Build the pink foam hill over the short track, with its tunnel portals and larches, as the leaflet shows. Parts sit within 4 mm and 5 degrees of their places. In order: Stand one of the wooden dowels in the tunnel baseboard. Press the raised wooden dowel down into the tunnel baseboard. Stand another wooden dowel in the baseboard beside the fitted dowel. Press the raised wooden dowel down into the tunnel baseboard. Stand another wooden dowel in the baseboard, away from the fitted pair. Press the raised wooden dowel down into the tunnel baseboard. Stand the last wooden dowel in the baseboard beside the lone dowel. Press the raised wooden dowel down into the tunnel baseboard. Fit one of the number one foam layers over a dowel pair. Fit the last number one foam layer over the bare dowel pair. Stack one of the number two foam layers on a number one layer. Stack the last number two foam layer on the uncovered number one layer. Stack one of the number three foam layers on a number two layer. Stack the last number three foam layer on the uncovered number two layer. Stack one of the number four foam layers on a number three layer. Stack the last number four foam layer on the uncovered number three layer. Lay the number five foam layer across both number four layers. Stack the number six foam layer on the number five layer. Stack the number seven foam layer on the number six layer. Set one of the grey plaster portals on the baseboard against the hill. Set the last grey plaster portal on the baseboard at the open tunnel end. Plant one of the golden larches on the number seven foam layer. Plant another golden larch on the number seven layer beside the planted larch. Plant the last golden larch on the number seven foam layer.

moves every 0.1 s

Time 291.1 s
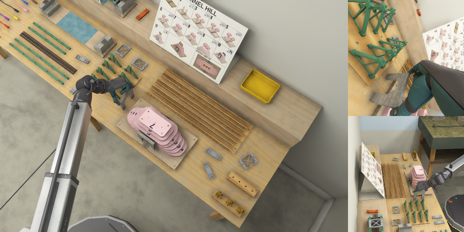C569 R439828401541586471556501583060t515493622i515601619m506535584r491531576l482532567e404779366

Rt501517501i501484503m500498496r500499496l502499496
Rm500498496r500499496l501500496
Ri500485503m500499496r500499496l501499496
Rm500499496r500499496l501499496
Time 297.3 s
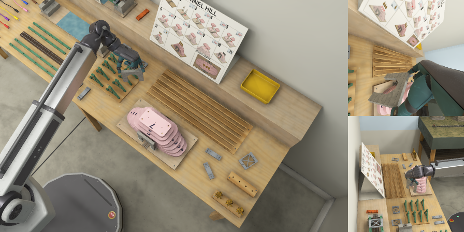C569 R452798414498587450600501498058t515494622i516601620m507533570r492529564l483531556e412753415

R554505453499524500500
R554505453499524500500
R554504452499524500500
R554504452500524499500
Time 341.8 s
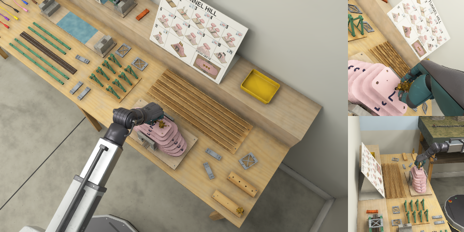C569 R476802361519597486559500581021t515529622i524566623m506564623r492529567l483531558e444754320

R501487500t500495500i500505500m500506500
R503475497t500492500i500508500m500509500r499500503l500500506
R513470487500503500500t500490500i500511500m500512500r499501505l500500505
R525474476500506500500t500492500i500508499r499501506
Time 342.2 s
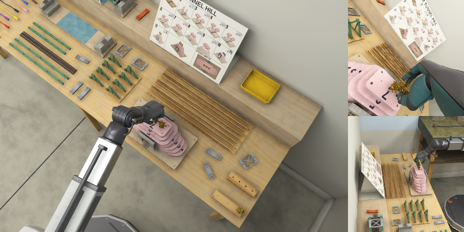C569 R478794358519597486560500580037t515522622i524574624m506573623r492530570l483530562e446747318

R537491466499508500500r499502505l500502507
R544508458499510500500r499501503
R547517455500510500500r499501503l500501505
R547517455500510500500r500500502
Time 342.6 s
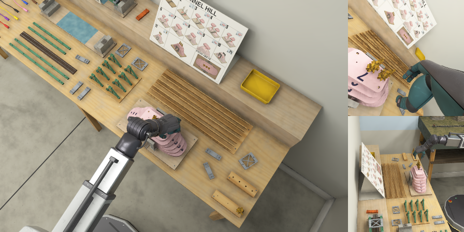C569 R496794342517597483570500571046t515517622i524578623m506578623r491531576l482532568e458747307

R547517456499511500500l500501502
R547517455499511500500r500500501l500501502
R547517455499511499500
R546517455499510499500
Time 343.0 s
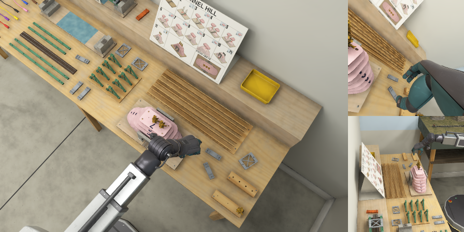C569 R513801325514597481579501561046t515517622i524578623m506578623r491532578l482532570e472753294

R547516455499510499500
R547516455499511500500
R546516456500511500500
R546516456500510499500
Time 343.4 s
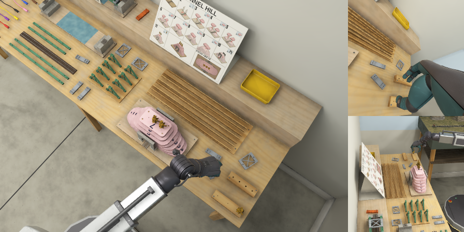C569 R532808306510597478588501548046t515517622i524578623m506578623r491532578l482532570e488759282

R547516455499510499500
R547516456499510499500
R546516456499511500500
R544517457499510500500
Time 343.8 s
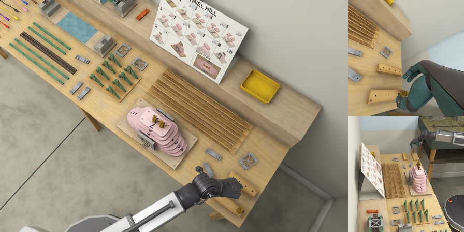C569 R555815284506597476595501532046t515517622i524578623m506578623r491532578l482532570e505764271

R538521464499508499500
R529526474500506499500
R518528485
R509524494
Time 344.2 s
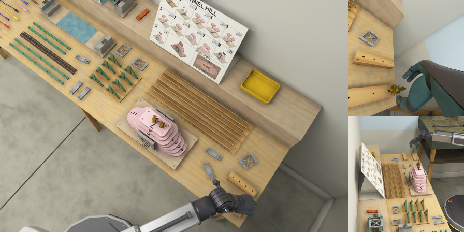C569 R567826272504597476597501523046t515517622i524578623m506578623r491532578l482532570e517773263

R503514499
R501504500
hold
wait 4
R500500501
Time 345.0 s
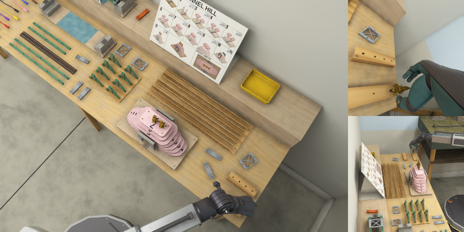C569 R568829272505597476597501523046t515517622i524578623m506578623r491532578l482532570e518776263

hold
R500501501
hold
R500500501
R500501500t500502500i499498500m500498500
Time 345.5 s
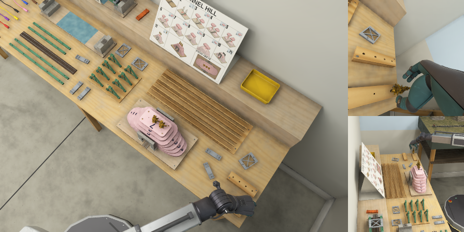C569 R568829272505597476597501523046t515517622i524578623m506578623r491532578l482532570e517776263

R501509498t500505500i499495500m500495500
R502517496
R503520496t500504500i500496500m500495500
R502519496t500504500i500496500m500495500
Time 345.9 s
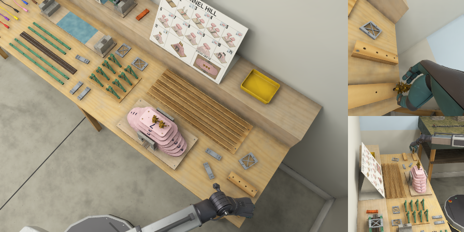C569 R569836270505597476597501523036t515522622i523573623m506572623r491532578l482532570e518781262

R501512498t500504500m500495500
Rt500504500i500496500m500495500
Rt500505500i500496500m500495500
R500500500t500505500i500496500m500495500
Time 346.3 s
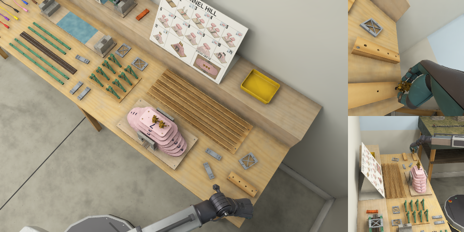C569 R569838270505597476597501523027t515526622i523569623m506566623r491532578l482532570e518784261

Rt500505500i500496500m500495500
Rt500505500i500496500m500495500
Rt500500499i500496500m500499500
Rt500504499i500499500m500498499
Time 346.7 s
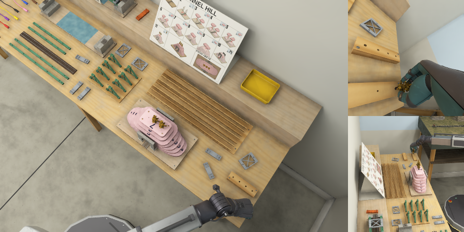C569 R569838270505597476597501523021t515528622i524565623m506563623r491532578l482532570e518784261

Rt500509497i500498499m500496498r500499497l501500498
Rt501513496i499497499m500495498r500499496l502499496
Rt501510497m500496498r500499496
Ri499495499m500494498r500499496l502499496
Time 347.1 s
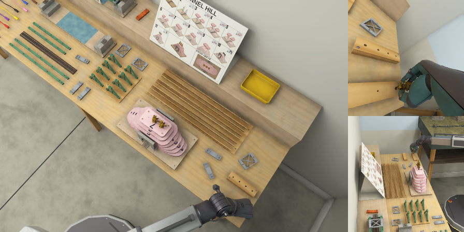C569 R569838270505597476597501523019t515530622i523566623m506563623r491531575l483531566e518784261

Rr500499496l501499496
Rr500499496l501499496
Rt500510497r500499496l501499496
R500498501r500499496l501500497
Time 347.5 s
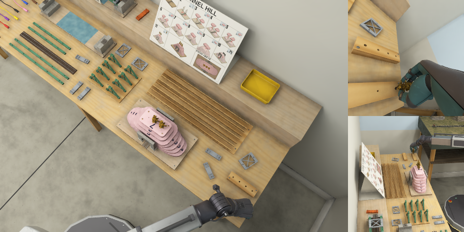C569 R569838270505597476597501523019t516530622i523565623m507563623r492529571l484530561e518784261

R500497501r500499496l501500497
R501495500i500494499r500499496
R501493500t501511497r500499496l500500498
R500492500i499494499m499493498r500500496l500501499
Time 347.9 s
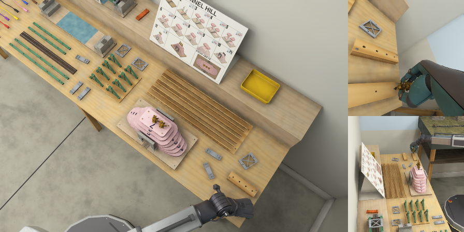C569 R569836270505597476597501523019t516530622i524565623m507563623r492528567l484530558e518782261

R500492501r500500496l500501499
R500495501
hold
R500500500
hold
Rm500494497r500501498l501500503
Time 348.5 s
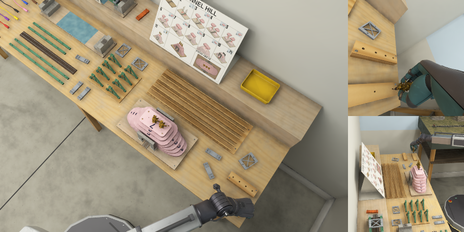C569 R569834270505597476597501523018t516530622i523565623m506562623r492528565l483531556e518780261

hold
hold
Rl501500503
hold
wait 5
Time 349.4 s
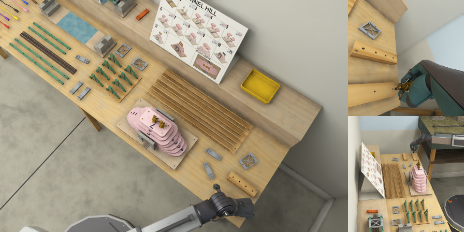C569 R569834270505597476597501523018t516530622i523565623m506562623r492529566l484531558e518780261

R497490509
R492478518
R486465529
R482456536
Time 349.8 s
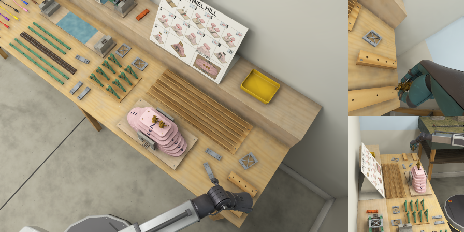C569 R565825277505597476597501523018t516530622i523565623m506562623r492529566l484531558e515773267

R480452540500499501500
R478452542
R476453543500498500500
R473458544500497500500
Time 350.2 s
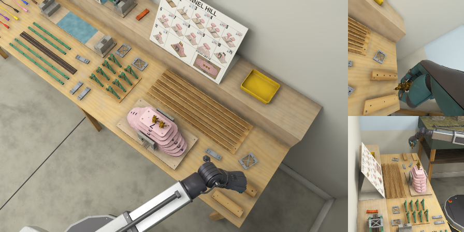C569 R556805294505597476597501525018t516530622i523565623m506562623r492529566l484531558e507756281

R467467546500494500500
R461477547500491501500
R456486547500489501500
R454490547500488500500
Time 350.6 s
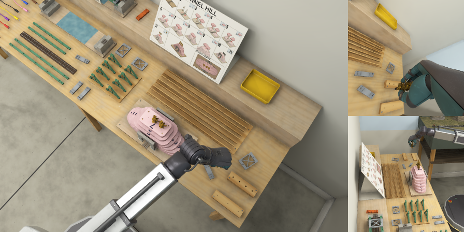C569 R539794314508597476593501536018t516530622i523565623m506562623r492529566l484531558e493746295

R453492547500488500500
R453492547500488501500
R453492547501487501500
R453491547501487501500
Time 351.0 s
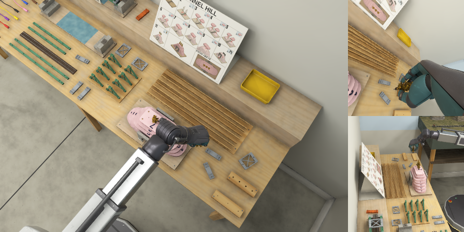C569 R518790334513597478585501553018t516530622i523565623m506562623r492529566l484531558e476743308

R453491547500488501500
R453492546500488501500
R453492546501487501500
R453491547501487500500
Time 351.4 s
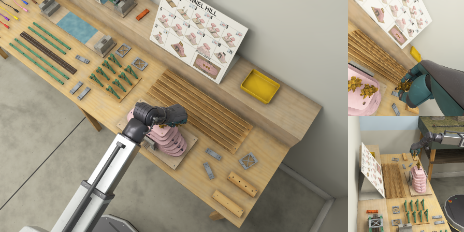C569 R497786354516597480574501567018t516530622i523565623m506562623r492529566l484531558e460740321

R454491547501487500500
R454493543500488501500
R458504526500491501500
R464516507501494501500
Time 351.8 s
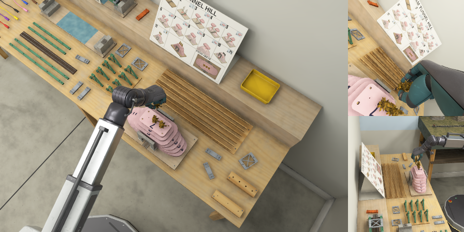C569 R477784371519597483562502579018t516530622i523565623m506562623r492529566l484531558e445738332

R474523492501496501500
R483523484
R487522483
R490519485
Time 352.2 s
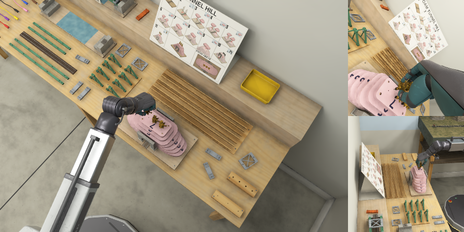C569 R469793367520597484559501581018t516530622i523565623m506562623r492529566l484531558e437746326

R495511491
R500503496
hold
R502500500
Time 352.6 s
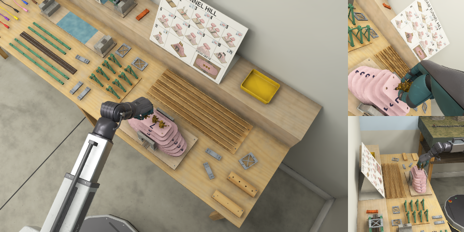C569 R466797364519597484559501581018t516530622i523565623m506562623r492529566l484531558e436749323

hold
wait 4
R502500499
hold
R502500499
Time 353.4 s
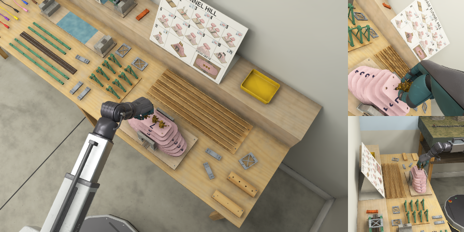C569 R467797364519597484559501581018t516530622i523565623m506562623r492529566l484531558e436749323

hold
hold
R503501503
R504503505
R505504506
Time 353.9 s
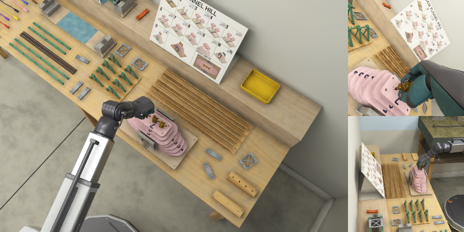C569 R467798365519597484559501581018t516530622i523565623m506562623r492529566l484531558e437749324

R504504506501500501500
R504503504
R504502501
R503502500
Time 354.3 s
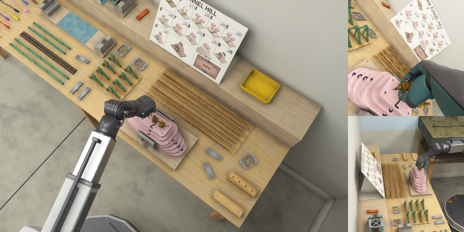C569 R469799366518597485559501581018t516530622i523565623m506562623r492529566l484531558e438750326

R503503500
R503503500
R503503500
R502502499
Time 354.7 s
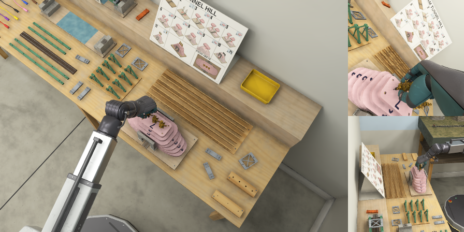C569 R469800367518597485559501581018t516530622i523564623m506562623r492529566l484531558e439751326

R501502499
R500502500
R500501500
hold
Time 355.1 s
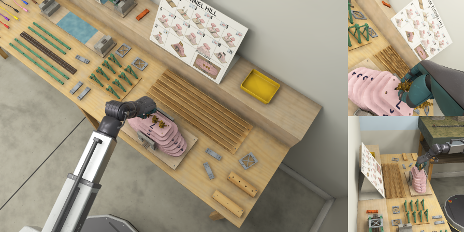C569 R469801366518597485559501581018t516530622i523565623m506562623r492529566l484531558e438752326

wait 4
R501501499
R502503499501500501500
R502504499501500502500
R502504499501500502500
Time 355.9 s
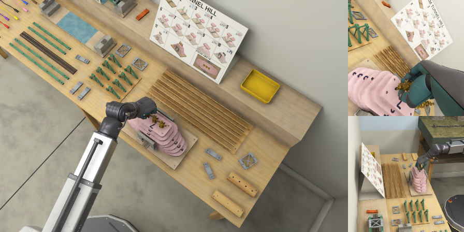C569 R469802366517598486559501581018t516530622i523565623m506562623r492529566l484531558e439753325

R502504500
R502503500
hold
hold
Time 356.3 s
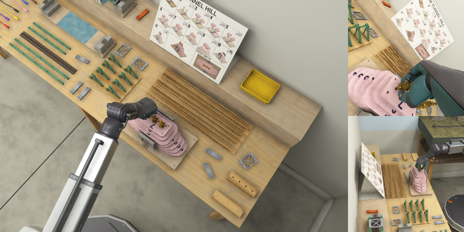C569 R469803366516598487559501581018t516530622i523564623m506562623r492529566l484531558e440754325

Rt500506499i500497500m500497499r500500499l500500501
R501500500500501500500t499500500i500499500m500500501r500500501l501500500
Rt500499500i500501500m500501500r500500499l501500500
R501501499500500500500r500500499l501500500
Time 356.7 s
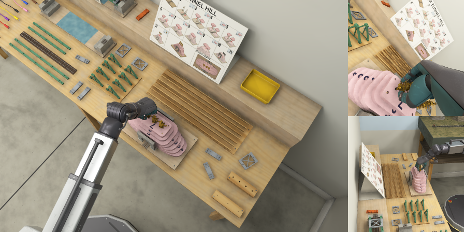C569 R469803366516598486560501580021t515529622i524565623m506563624r492529566l484531558e439754325

Rt500499499i500502499m500501499r500500499l500500501
R501498500i500502500m500501500l500500501
R501488500t500495500i500506500m500506500r499500500
R501477500t500493500i500508499m500510500r499501506l500499504
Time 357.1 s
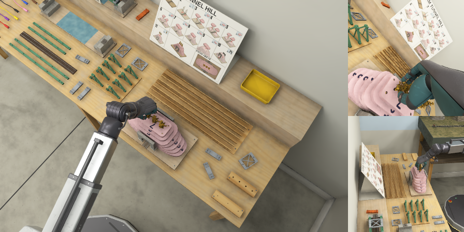C569 R469800366517598486559501581028t515526622i524570624m506567623r492529566l483531558e439752325

R502468499t500492500i500508499m500511500r499501507l499501508
R500463498i500505499l500500506
R493465493r500502504
R484470486r500501503l500501502
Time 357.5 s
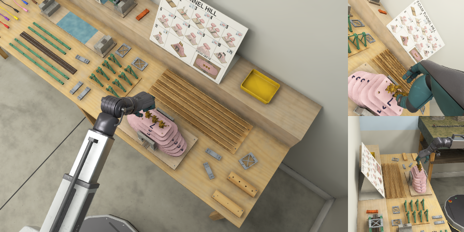C569 R467785364517598487559501581042t515519622i524576623m506576623r492531574l483530565e438740324

R474479478r500501503l500501503
R467488473r500500503l500502505
R464492470
R465493471
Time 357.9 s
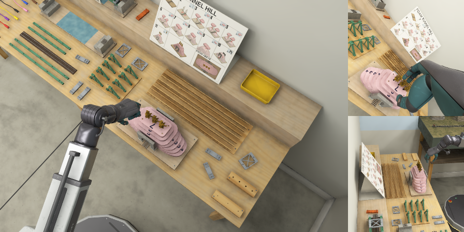C569 R452779353517598487559500581042t515519622i524576623m506576623r492531578l482532569e426735313

R473495477l500500502
R481497483
R491498492l500500501
hold
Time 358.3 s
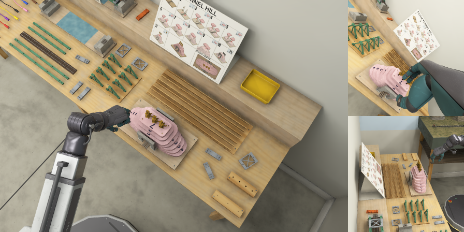C569 R445778347517598487559501580042t515519622i524576623m506576623r492531578l482532570e418734305

R501500500
hold
hold
hold
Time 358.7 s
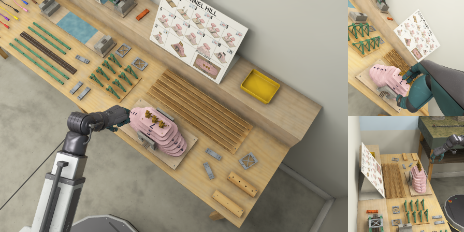C569 R445778347517598487559501580042t515519622i524576623m506576623r492531578l482532570e418734306

hold
hold
hold
R502500500
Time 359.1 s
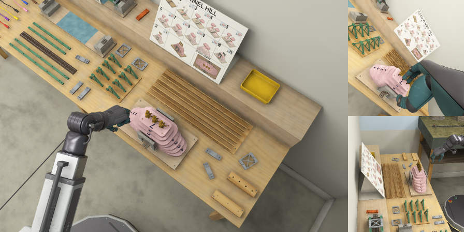C569 R445778347517598486559501580042t515519622i524576623m506576623r492531578l482532570e418734306

hold
hold
hold
hold
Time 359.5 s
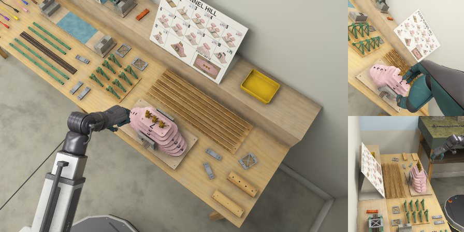C569 R445778347517598486559501580042t515519622i524576623m506576623r492531578l482532570e418734306

done
